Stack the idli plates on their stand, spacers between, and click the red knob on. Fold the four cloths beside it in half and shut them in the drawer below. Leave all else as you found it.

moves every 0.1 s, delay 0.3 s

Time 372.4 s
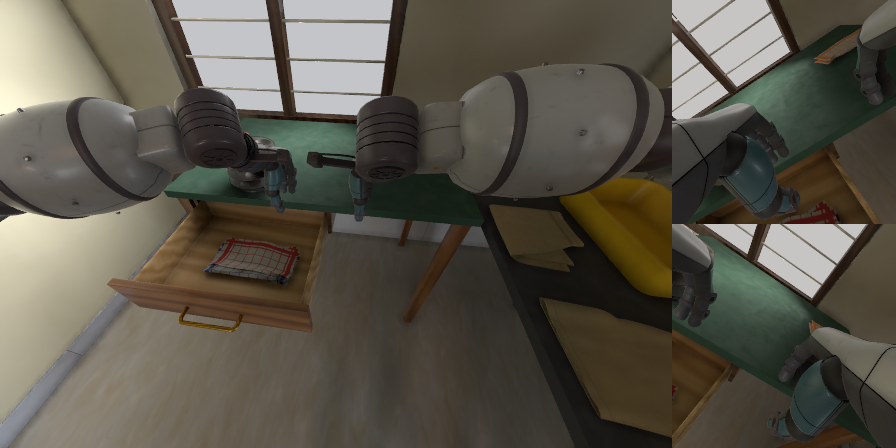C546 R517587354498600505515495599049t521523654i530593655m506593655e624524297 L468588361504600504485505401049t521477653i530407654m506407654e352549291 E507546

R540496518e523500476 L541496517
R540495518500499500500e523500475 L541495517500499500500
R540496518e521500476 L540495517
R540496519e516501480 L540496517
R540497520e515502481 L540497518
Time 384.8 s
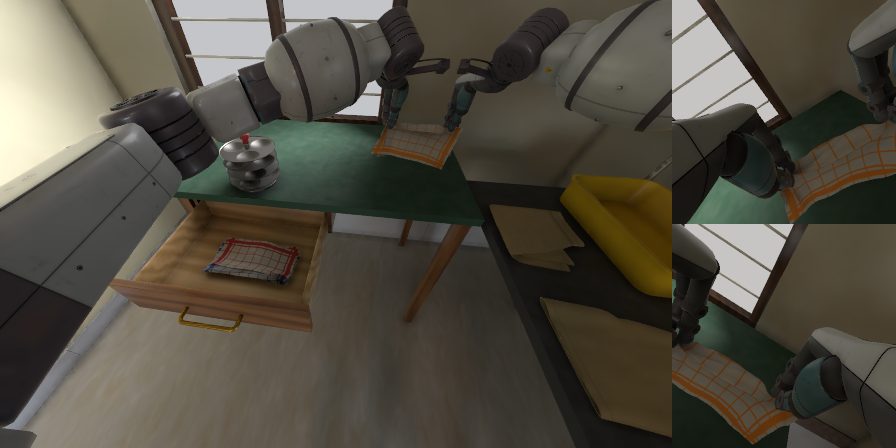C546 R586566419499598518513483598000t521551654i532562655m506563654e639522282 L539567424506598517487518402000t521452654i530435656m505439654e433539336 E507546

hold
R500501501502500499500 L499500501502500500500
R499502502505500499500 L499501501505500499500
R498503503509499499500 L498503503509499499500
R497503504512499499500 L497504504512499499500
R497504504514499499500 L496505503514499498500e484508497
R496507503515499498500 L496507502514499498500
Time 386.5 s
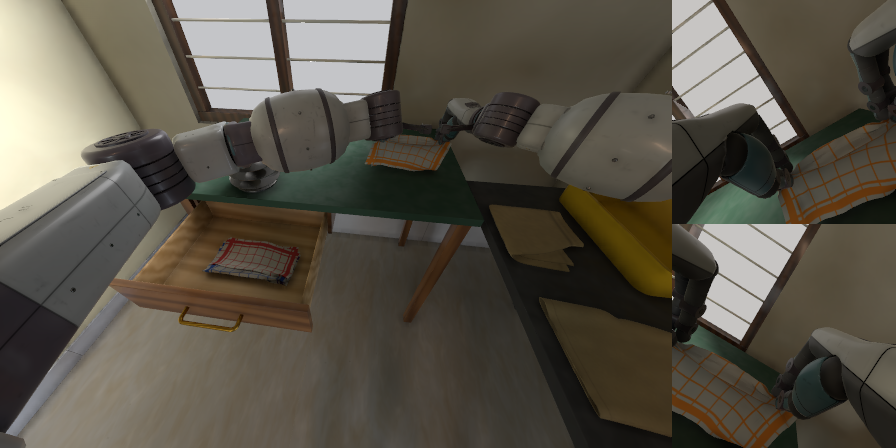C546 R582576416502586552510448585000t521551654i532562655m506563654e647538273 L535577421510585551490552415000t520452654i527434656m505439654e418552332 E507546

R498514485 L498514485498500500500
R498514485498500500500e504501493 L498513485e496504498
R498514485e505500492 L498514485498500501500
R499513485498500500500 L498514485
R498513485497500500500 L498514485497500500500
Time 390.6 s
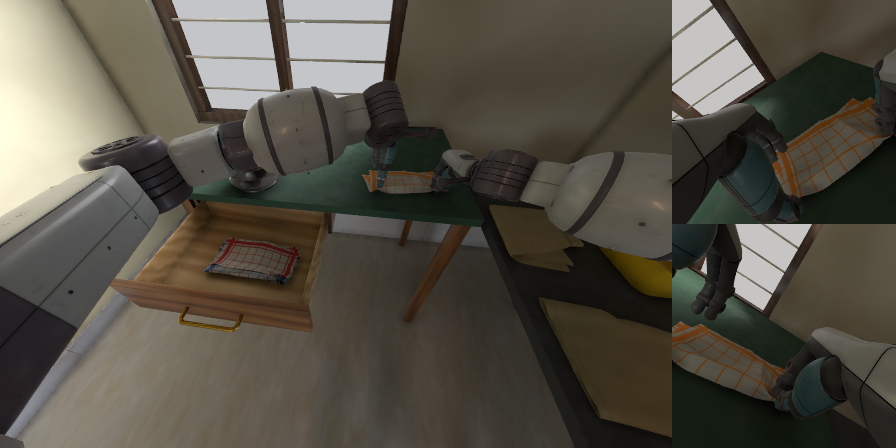C546 R578600389501593538511462592000t520551654i532562655m506563654e654544261 L531593395503600506489506401068t521486653i530397654m506398655e416554331 E507546

L500500502499500500500
hold
hold
L500500500
Lt500497500i500502500m500502500
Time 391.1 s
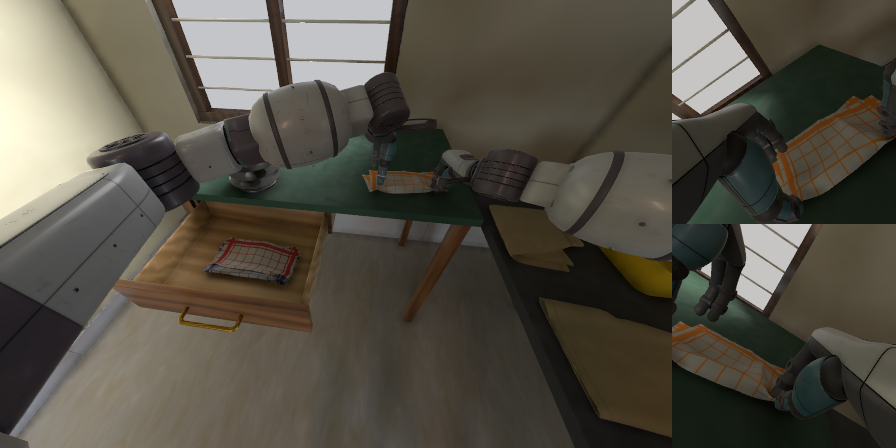C546 R578600389501593538511462592000t520551654i532562655m506563654e654544261 L531593397502600501488501401068t521486653i530397654m506398655e419554332 E507546

L500501499t500494500i500505500m500505500
L500503498i500505500m500505500e499498500
L500505496t500499500i500501500m500501500
L500505494t500495500i500503500m500502500
L500507492t499500500i500501500
L500508492t500498500i500502500
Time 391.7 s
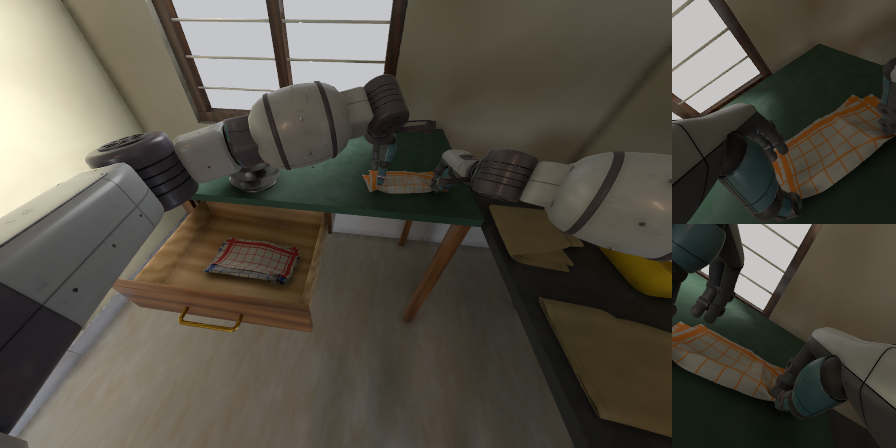C546 R578600389501593538511462592000t520551654i532562655m506563654e654544261 L531594397502600501489501401059t521481653i530402654m506402655e419554332 E507546

L500509493t500501500
L500509495
L500510495
L500510496
L500509497
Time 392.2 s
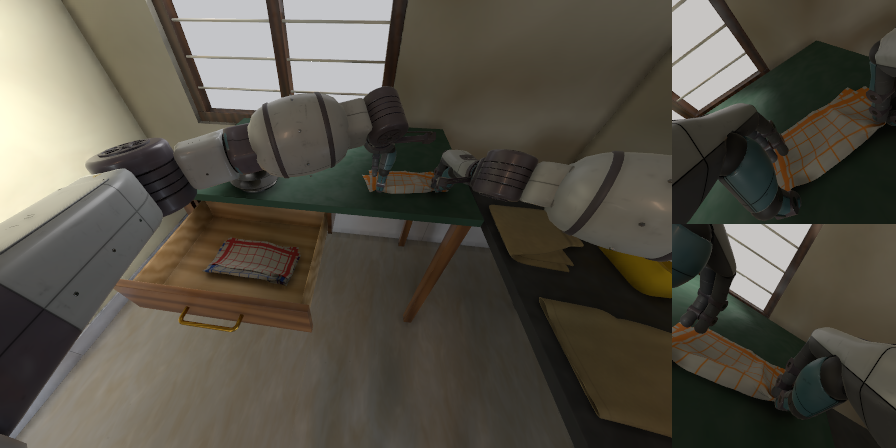C546 R578600389501593538511462592000t520551654i532562655m506563654e654544261 L531598393502600501489501401056t521480653i530404654m506404655e418556331 E507546

L500508499
L500506499
L500504499
L500502500
hold
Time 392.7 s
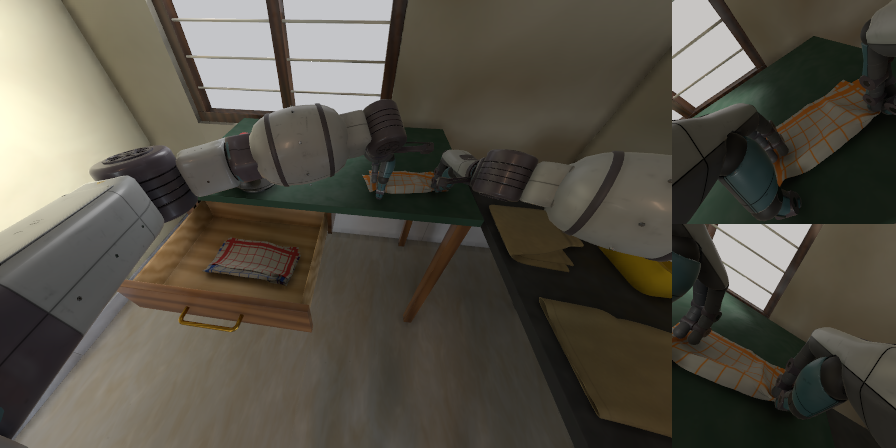C546 R578600389501593538511462592000t520551654i532562655m506563654e654544261 L531603391502600501489501401056t521480653i530404654m506404655e417559331 E507546

hold
hold
hold
L500501500
L500502500
L500503500
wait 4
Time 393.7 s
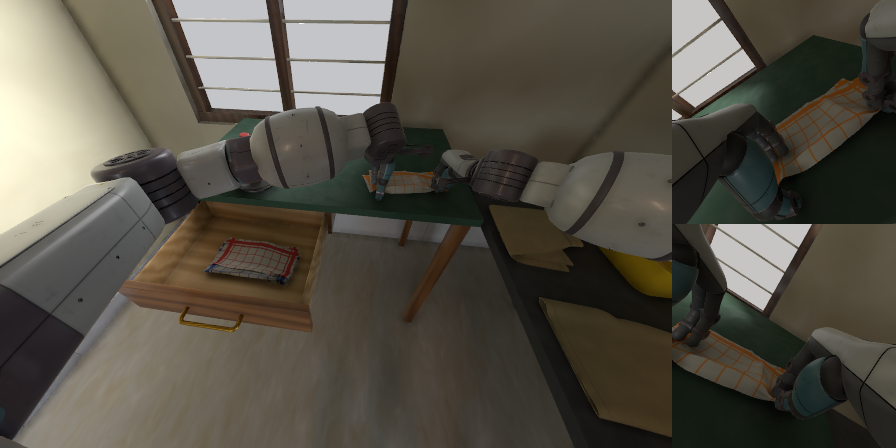C546 R578600389501593538511462592000t520551654i532562655m506563654e654544262 L531604392502600501488501401056t521480653i530404654m506404654e417560331 E507546

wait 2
Lt500497500i500503500m500503500
Lt500495500i500505500m500505500
hold
Lt500495500i500504500m500505500
Lt500495500i500504500m500505500
L500502500t500495500i500504500m500505500
Lt500494500i500504500m500505500
Lt500494499i500504500m500505500
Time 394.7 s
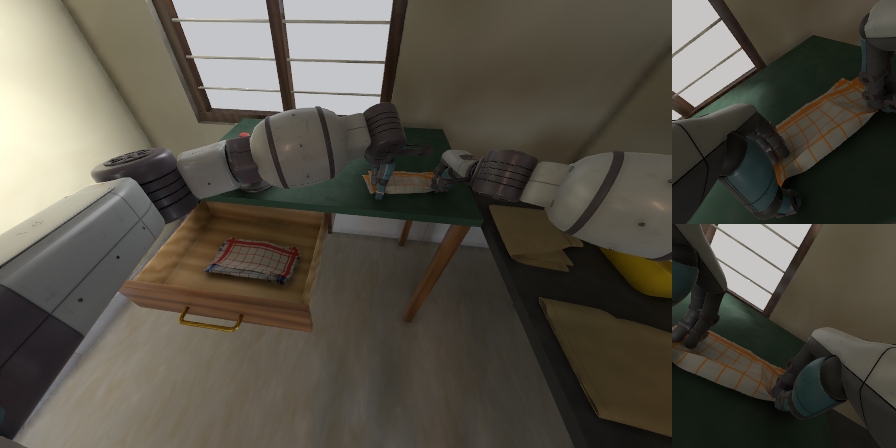C546 R578600389501593538511462592000t520551654i532562655m506563654e654544262 L531604391502600501488501401049t521478653i530409654m506409654e417560331 E507546

Lt500494499i500504500m500505500
Lt500494500i500504500m500505500
Li500504500m500505500
Lt500496500i500504500m500505500
Lt500494500i500504500m500505500
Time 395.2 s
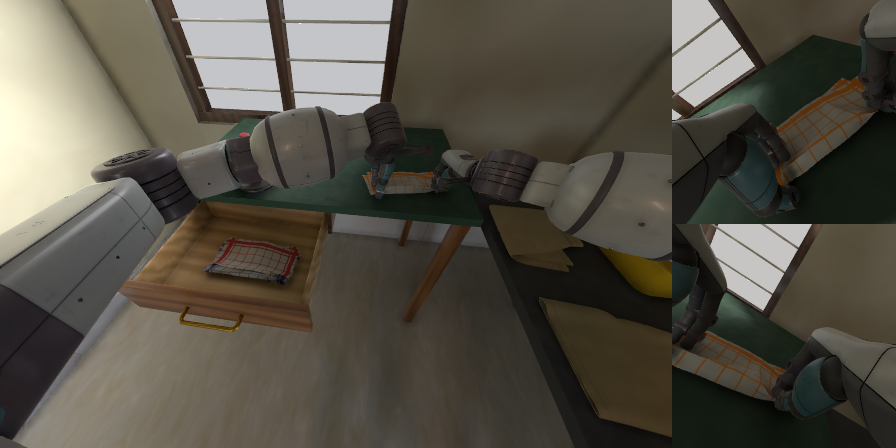C546 R578600389501593538511462592000t520551654i532562655m506563654e654544261 L531604391502600501488501401036t521472653i530415654m506416654e417560331 E507546

Lt500494500i500504500m500505500
Lt500493500i500504500m500505500
Lt500492499i500504500m500505500
Lt500491499i500505500m500505500
L500502501t500492499i500505500m500505500
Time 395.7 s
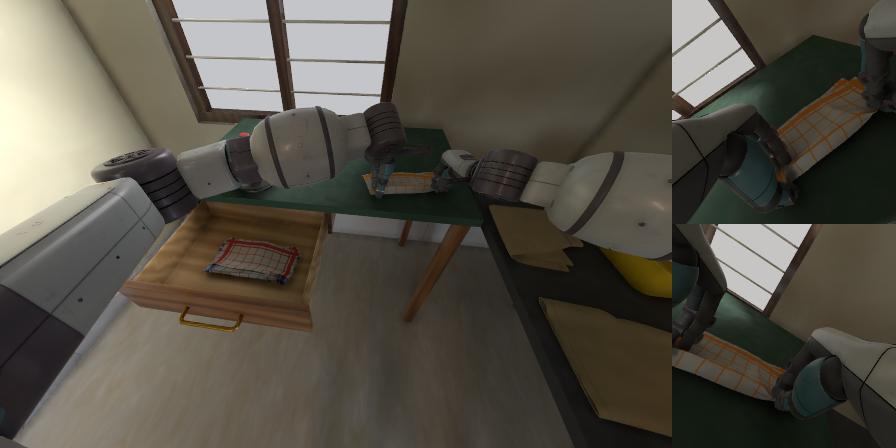C546 R578600389501593538511462592000t520551654i532562655m506563654e654544262 L531604391502600500488501401025t521468654i530422654m506424654e417560331 E507546

Lt500494500i500505500m500505500
Lt500495500i500505500m500505500
Lt500495500i500505500m500505500
Lt500494500i500505500m500505500
Lt500494500i500506500m500505500
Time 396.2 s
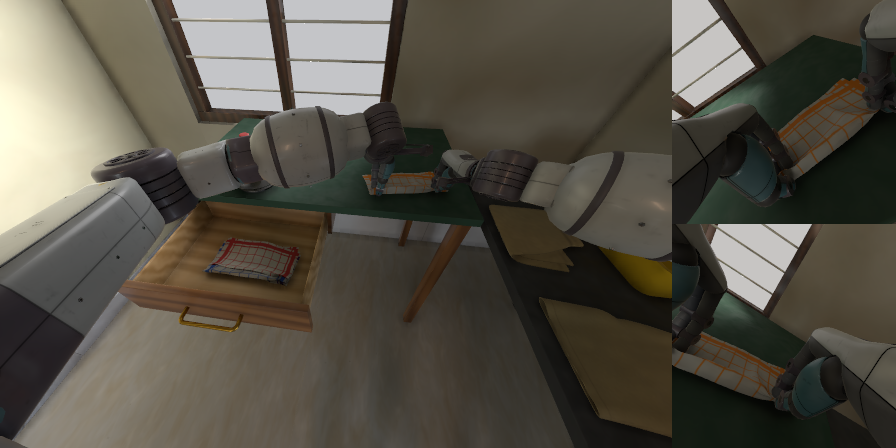C546 R578600389501593538511462592000t520551654i532562655m506563654e654544261 L531604391502600501488501401008t521458653i530429655m506431655e417560331 E507546

Lt500494500i500506500m500504500
Lt500492499i500506499
Lt500495499i500504499m500501500
Lt501491498i500507498m500503499
Lt501487496i499509497m500504498
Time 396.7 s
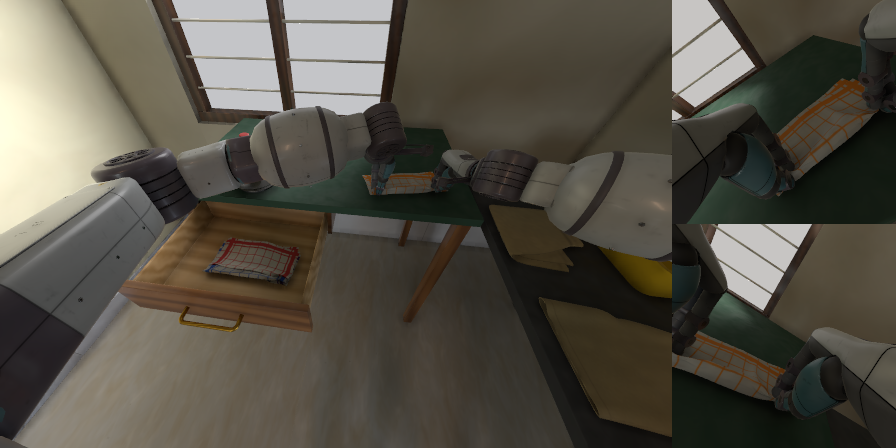C546 R578600389501593538511462592000t520551654i532562655m506563654e654544262 L531604391502600501488501401000t521454654i530435656m506438655e417560331 E507546

Lt501486495i499510496
Lt502480493i499513495m501505497
Lt503474490i499518493m501507496
hold
hold
Lt502474490
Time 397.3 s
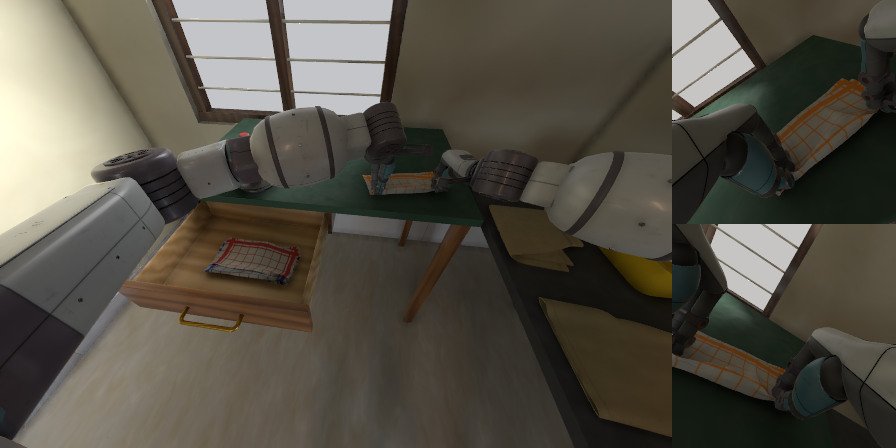C546 R578600389501593538511462592000t520551654i532562655m506563654e654544262 L531604391502600501488501401000t521453654i530436655m506439654e417560331 E507546

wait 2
R500498501498499500500 L500499501502500500500
R501494502495499501500 L500494501504499499500
R501488503491498501500 L500487500507499498500
R501484503489498502500 L499481500510499498500
R500478504491498501500e496479508 L499478502511498498500
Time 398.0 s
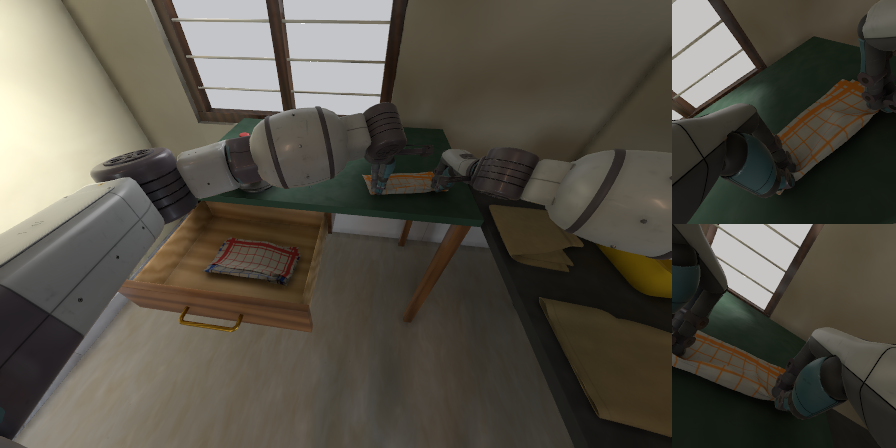C546 R578599389501593536510464593000t520551654i532562655m506563654e654543262 L531603391502600502489503401000t522453654i532437655m506441654e417560331 E507546

R500477505493499501500 L500477503510498498500e496492501
R500477505 L501476505506500498500e497489501
R501477505 L501476506e501487502
R499477503500501500500 L500476506
R496477501 L499476504500501500500
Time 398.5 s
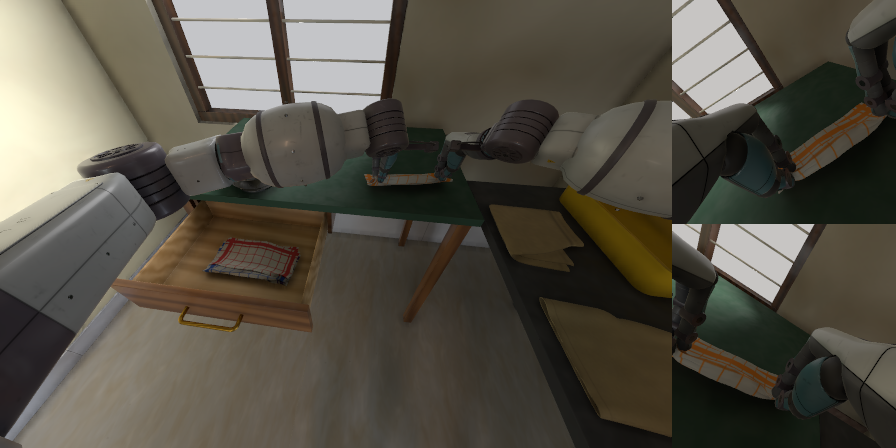C546 R578589390497598522508479597000t520551653i532561655m506563654e653534265 L531592393506598519492520402000t522453654i532437655m506441654e414557330 E507546

R493478497499501500500 L495476501
R491479494 L492477498499501500500
R489481491499501500500 L489478495499501501500e490486499
R488483490499502500500 L488479492499501501500e487487498
R487484489 L487481490499501500500e486489497
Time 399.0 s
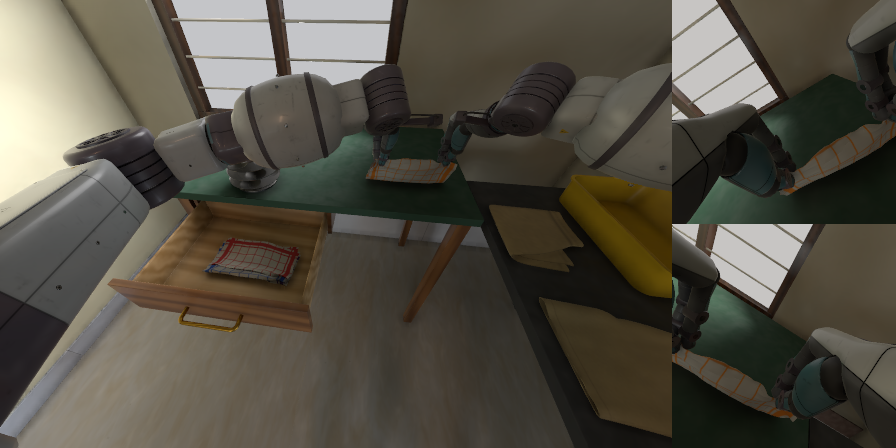C546 R576577390497598521510480597000t520551653i532561655m506563655e652529266 L530580395507598520490520403000t522453654i532437655m506441654e414551331 E507546

R486485489498501500500 L486483490498502500500
R488486490 L486486491
R491488491499501500500 L489488492
R494492493 L493491494499500500500
R496495496 L496493496
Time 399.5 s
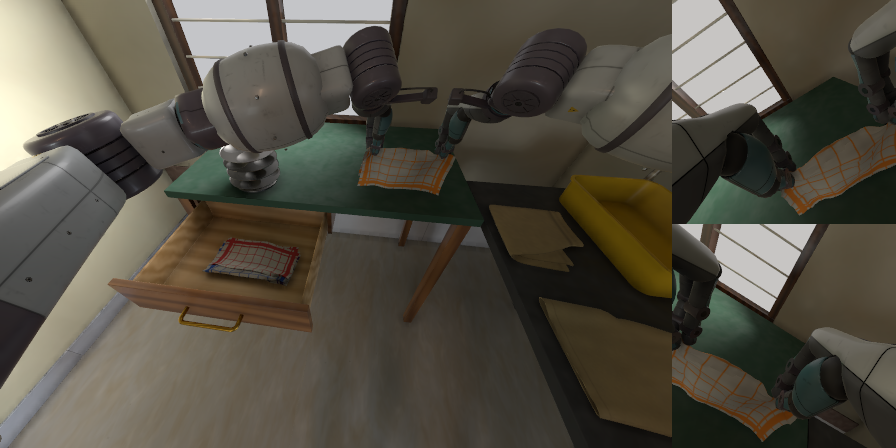C546 R569569385498598519512482598000t520552653i532561655m506563655e651525268 L523569391506598518487518402000t522453654i532437655m506441654e407545330 E507546

R498498499499500500500
L499499500
hold
R500500500 L500500500
hold
